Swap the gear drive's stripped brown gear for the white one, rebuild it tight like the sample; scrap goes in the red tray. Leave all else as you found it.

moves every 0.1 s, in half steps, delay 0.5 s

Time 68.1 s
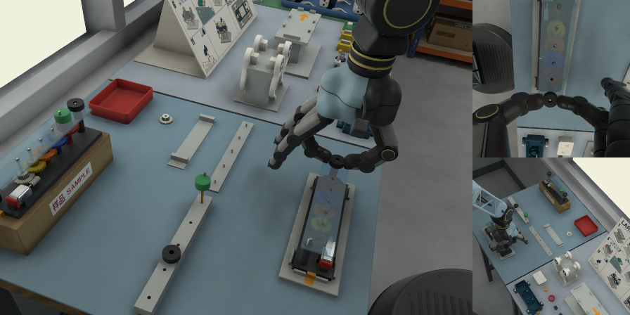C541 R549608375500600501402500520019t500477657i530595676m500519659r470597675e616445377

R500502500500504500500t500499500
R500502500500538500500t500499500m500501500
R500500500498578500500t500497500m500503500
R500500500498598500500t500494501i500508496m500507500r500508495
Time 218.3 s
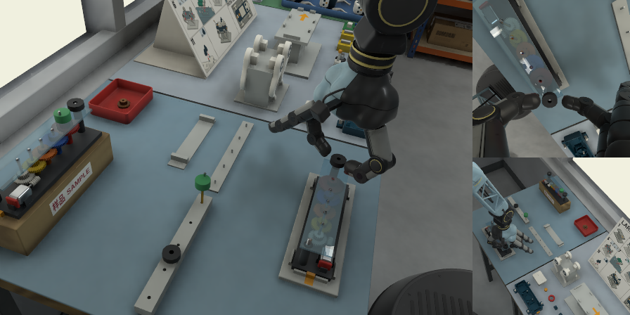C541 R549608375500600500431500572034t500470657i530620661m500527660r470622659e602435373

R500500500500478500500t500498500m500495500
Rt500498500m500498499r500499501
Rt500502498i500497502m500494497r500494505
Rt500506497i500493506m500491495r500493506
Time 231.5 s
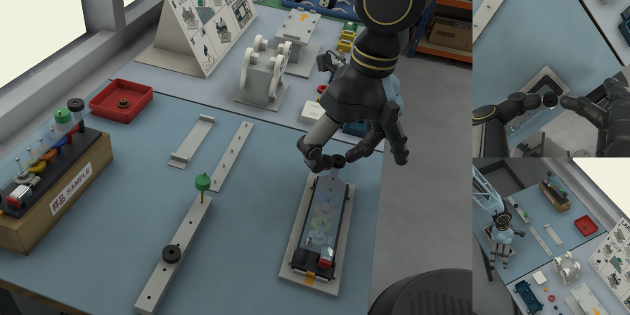C541 R550608375500600500586500551031t500471658i530603673m500526659r470612667e598436352

R500500502500396500500i500504497
R500500500500396500500
R498500498500396500500i500504496
R500500500500396500500i500501499
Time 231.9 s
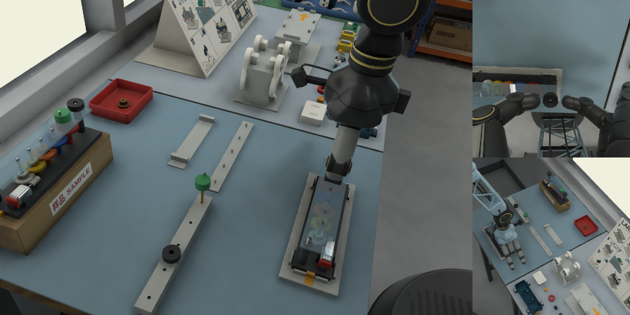C541 R549608375500600500525500597034t500470657i530622660m500527660r470623658e600435360

R500500500500396498500
R500500500500398498500t500502501m500498500
R500500498498398500500t500505501m500495500
R500500498498404500500t500509500m500495500
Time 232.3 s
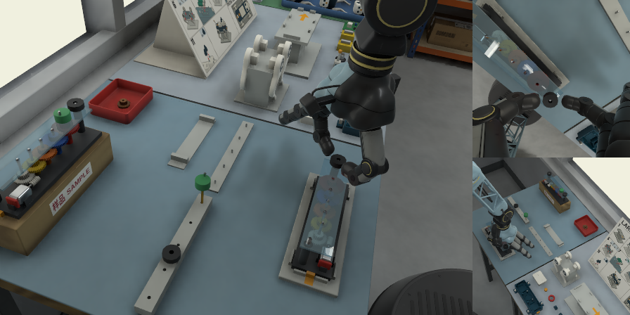C541 R549608375500600500449500586034t500470657i530623658m500527660r470625657e601435370

R500500500500438500500t500504500m500495500
Rt500498500m500495500
Rm500495500
Rt500501498i500498501m500497498r500498501
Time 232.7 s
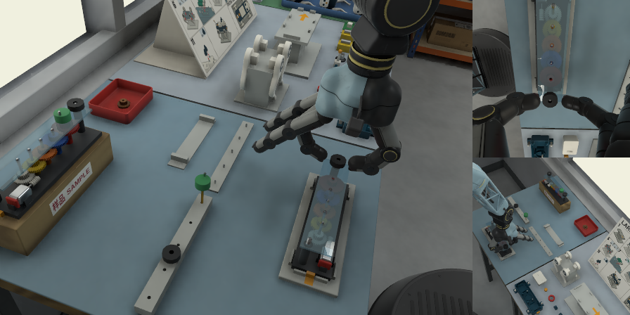C541 R549608375500600501404500526033t500470658i530625657m500527660r470625657e602436379

Rt500505497i500493506m500493496r500493506
R500500500500508500500i500493506m500494496r500493506
R500500502500542500500t500503499i500492506m500496498r500492506
R500498502500582500500t500504499i500492506m500494498r500492506e497496474
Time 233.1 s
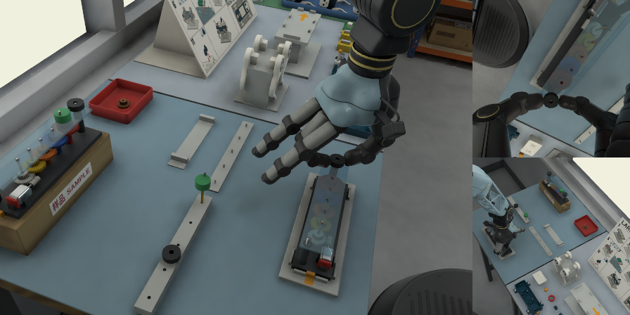C541 R549608375500600500402500479023t500475658i530624657m500521660r470625657e603437384

R502498502500602500500t500505499i500492506r500492506
R502500502498606500500t500506498i500492505m500492496r500492505
R500500500500604500500i500492505m500491496r500492505
R500500502500604500500t500506498i500492505m500490495r500492505
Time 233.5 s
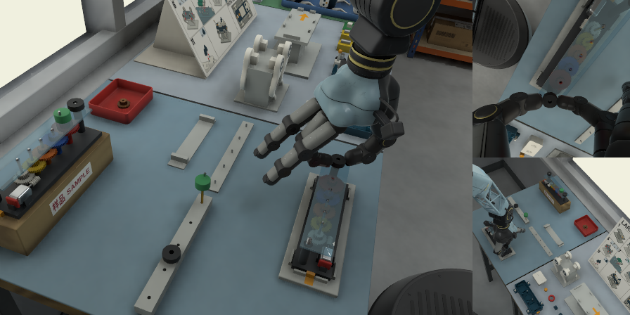C541 R549608375500600500402500482021t500475657i530619661m500519659r470619661e603437384

R502498502500604500500t500507497i500492505m500489495r500492505
R502498502500604500500i500492504m500488495r500492504
R502500500500604500500t500508497
R502500500500604500500
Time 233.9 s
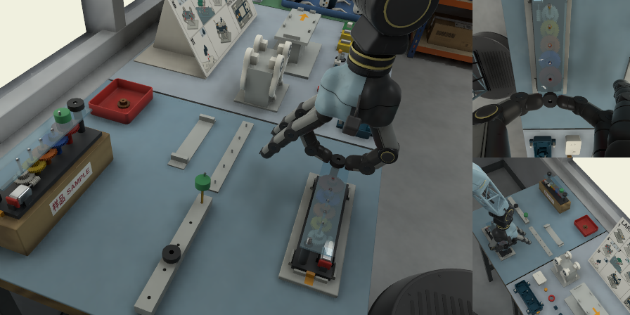C541 R549608375500600500412501548020t500476657i530610668m500519660r470610668e602436377

R502500500500604500500i500497501r500497501
R502500500502604500500
R502500498502604500500
R502500498500602500500
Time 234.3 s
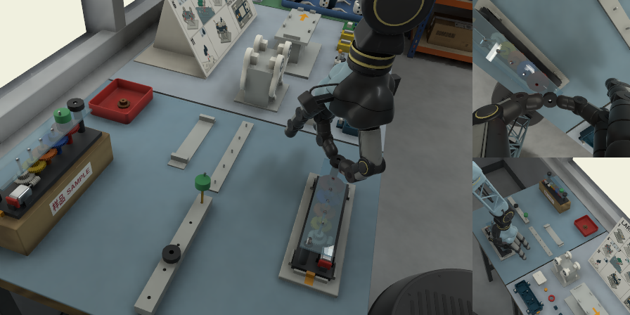C541 R549608375500600499471501596019t500476658i530600674m500518660r470600674e601435368

R502500498500602500500e494504458
R502500500500604500500
R502500498502604500500
R500500498500598500500t500505498m500491496
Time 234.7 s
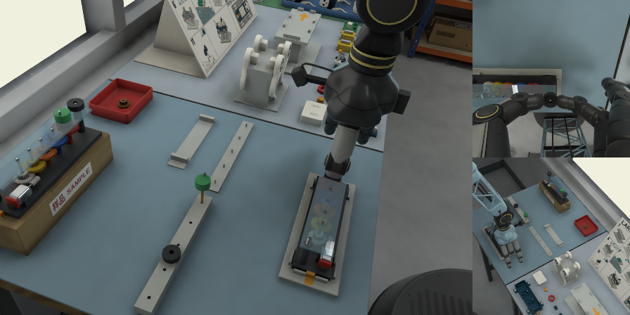C541 R550608375500600499546501589019t500476658i530596676m500518660r470596676e599435359

R500500498500562500500t500502499m500497499
R500500500500524500500t500499500m500499500
Rm500501500
R500500500500494500500t500499500
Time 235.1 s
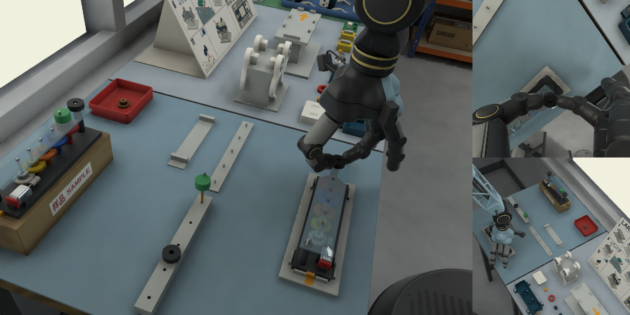C541 R550608375500600499595501531019t500476658i530595676m500518660r470595676e598436350

R500500500502456500500t500499500m500501500
R500500502502418500500t500497500m500503500
R500500504500398500500t500493500i500510495m500508499r500510495
R498500504500394500500t500493500i500519489m500507499r500519489
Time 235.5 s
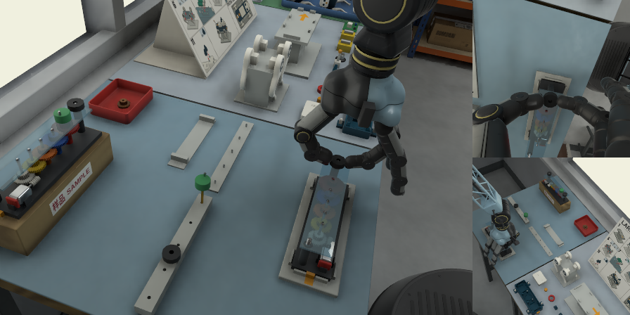C541 R550608375499600500599501484021t500476658i530595676m500519661r470595676e597438343

R498500500500394500500t500497500i500520488m500504500r500520488e508492553
R498500500500396500500t500501500i500518488m500501500r500518488
R500500502500398500500i500511492r500511492
R500498500500396500500i500508494r500508494
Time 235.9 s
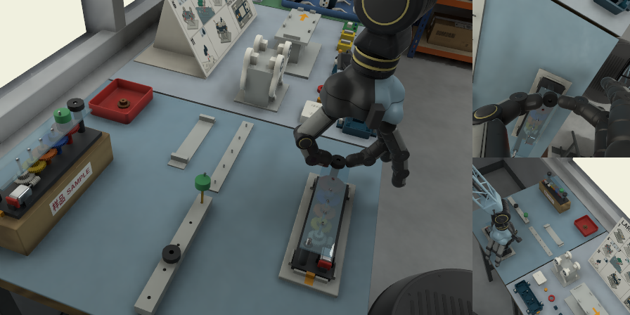C541 R550608375500600500599500514024t500474658i530595676m500521661r470595676e598437346

R500498500500396500500
R498500502500396500500i500503498r500503498
R498500500500398500500
R498500498500396498500
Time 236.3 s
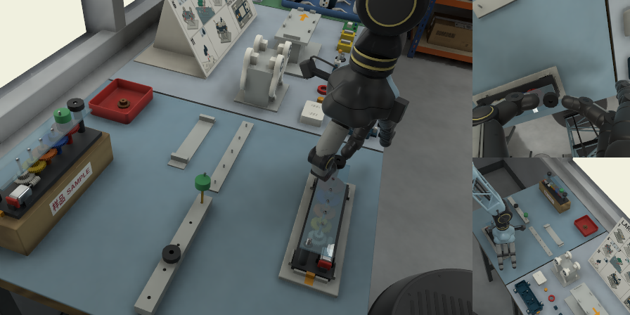C541 R550608375500600500560500580035t500469658i530616664m500527660r470616664e599436357

R500500500500396498500r500501499
R500500500500396500500i500502498e507504552
R500500500500398500500r500502498
R500500500500398500500t500502500i500502498m500498500
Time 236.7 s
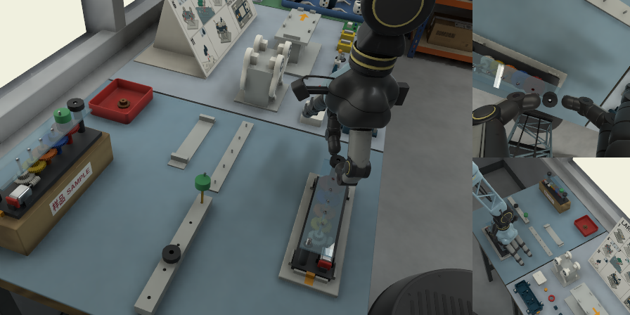C541 R549608375500600500487500599033t500471658i530624657m500527660r470624657e600435365

R500500498500396498500t500505500m500495500
R500500498500404498500t500508500r500502498
R500500500498440500500t500504500m500495500
R500500500498478500500t500499500m500495500
